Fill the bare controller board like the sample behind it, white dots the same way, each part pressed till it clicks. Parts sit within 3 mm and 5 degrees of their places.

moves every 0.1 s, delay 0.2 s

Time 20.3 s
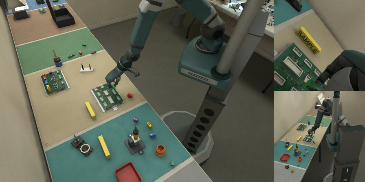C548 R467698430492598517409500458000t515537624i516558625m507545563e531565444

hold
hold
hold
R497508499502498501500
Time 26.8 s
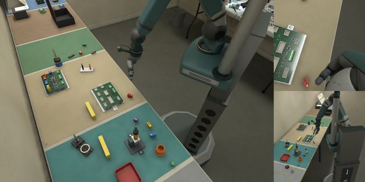C548 R492680428494579438493561579015t515525624i515568625m506543574e551548447

R507549499501515495500
R504538500500507498500
R502523501500502500500
R501509501
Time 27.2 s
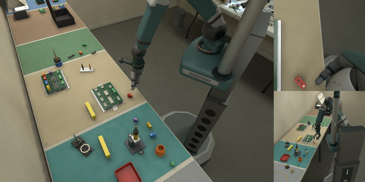C548 R496700427484580442522560577015t515526624i515568625m506543574e539559442

R500501500500500500500
hold
R500500500
Rt504482501i505490501m499497490
Rt504479500i505479493
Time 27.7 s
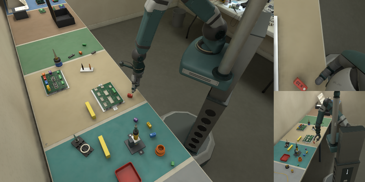C548 R496704427483580442522560577015t515526624i515568625m506543574e535563441

Ri504479493
Ri501484492
Ri500489492m500500499
hold
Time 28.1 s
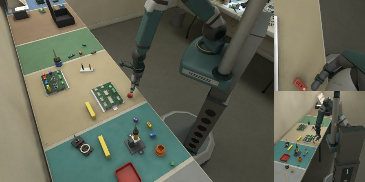C548 R496704427483580442522560577023t519506624i521547619m505540565e535563441

Ri500495494
hold
hold
hold
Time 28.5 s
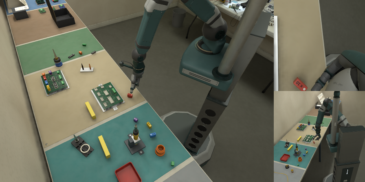C548 R496704427483580442522560577019t519505624i520538611m505540564e535563441

R497506501500501500500t501502500
R494513502500502500500
R492520504500502500500
R492524504500502500500
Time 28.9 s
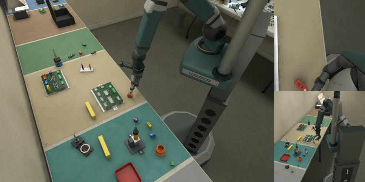C548 R496706427483580442523560576018t519505624i520537610m505540564e534563441

R495521503500502500500
R499514501
R501507500
hold
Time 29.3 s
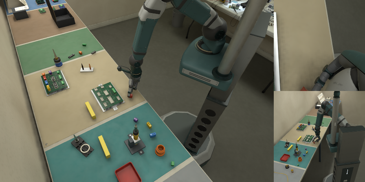C548 R493714429481580443525560576017t520506624i520537610m505540564e528571441

hold
hold
Rt497506500
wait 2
Rt499504500
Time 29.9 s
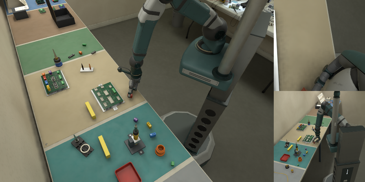C548 R493716429481580443525560576016t519508624i520537610m505540564e527573441

Rt499504500
hold
Rt501503501i500499499
Rt501502501
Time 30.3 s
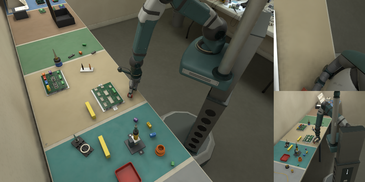C548 R493716429481580443525560576011t517513624i520537610m505540564e527572441

Ri500498498
Rt501502500
hold
hold
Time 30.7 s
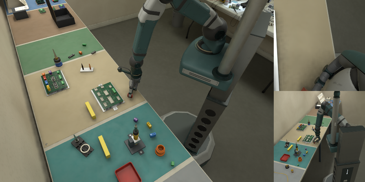C548 R493715429481580443525560576010t517513625i520536609m505540564e527572441

R500500500500503500500i500500501
R501500500500508500500
R503500498500514500500i500501501
R504501497500520500500i500501501
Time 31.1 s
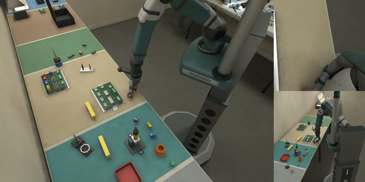C548 R493715429480580443527560575010t517513625i520536609m505540564e527572441

R504501496500526500500
R504500495500529500500
R504500495500527500500t501502500i500500499
R503500496500523500500t502502500
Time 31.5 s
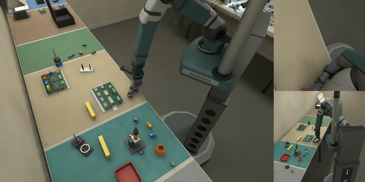C548 R494716428465580451547560565011t517513625i520537610m505540564e528572439

R502500497500517500500i500499499
R501500498500511500500
R501500499500505499500t500502500i500498500
Rt499502500
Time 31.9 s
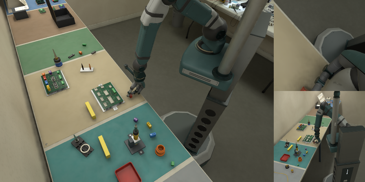C548 R494715427450580466566560545011t518513625i520537609m505540564e529572436

R500500500500500500500
hold
Rt502494500i500501500
hold
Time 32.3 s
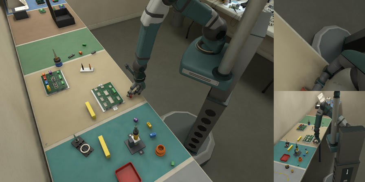C548 R495715427449580468568560542011t518513625i520536610m505540564e529572435

Ri500502500
Rt501495500i500501500
Rt500496500i500499500
Rt499496500i500499500
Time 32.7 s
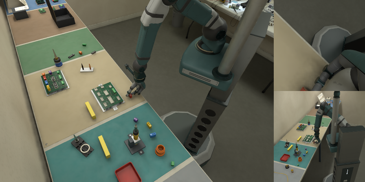C548 R495716426449580468568560542018t520506625i520537610m505540564e529572435

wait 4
R500494500t496508499i495531515m501503510
R501486501
R501479501t497510499i495525510
R500477500t499517500
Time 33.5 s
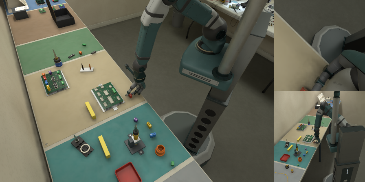C548 R495715426449580468568560542022t518504625i520543615m506541566e529571435

R500482500500497501500t500515499i501492499m500501500
R500488501500492502500t500507500i500501501m500500501
R498492502499483503500t500509499i500495499m500501500
R497494502500475505500t501521494i502484494m500500498
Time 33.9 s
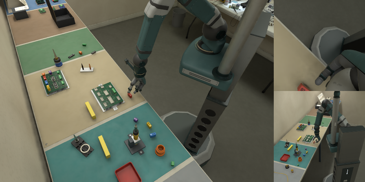C548 R495706427449580467567561543018t515522624i515566625m506543574e534564437

R498496502500470507500t500501500i500503500m499500500
R497498502501467509500i499509502m500500501
R496498501502466509500
R496499501503466509500
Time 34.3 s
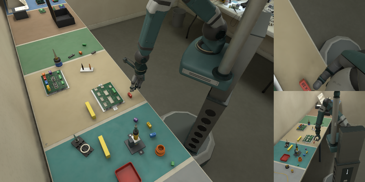C548 R494703427457576451545565562000t516536622i517555622m506544573e536562440

R497499501504467509500
R497499500505467509500
R496499500507466509500
R496500500508467509500
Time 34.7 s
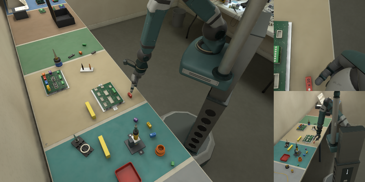C548 R493703426476574437500565576015t515526624i515567625m507544574e536562442

R496499499508467509500
R497499498509468509500
R497499498510468510500
R497499498511468510500
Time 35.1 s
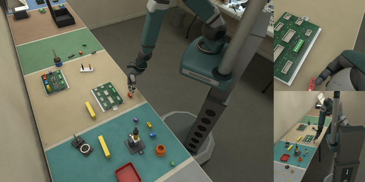C548 R492703426497579439455553572015t515525624i515567625m507544574e535562443

R498499497511468509500
R498499497512469509500
R498499496513469510500
R499499496513469510500
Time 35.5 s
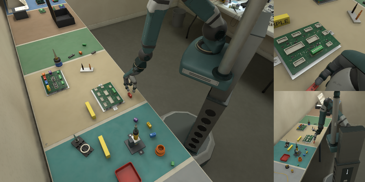C548 R492702426511588455419535548015t515525624i515567625m507544574e535562443

R500500496514469510500
R499500496514470510500
R500501496515470510500
R500502496515470511500
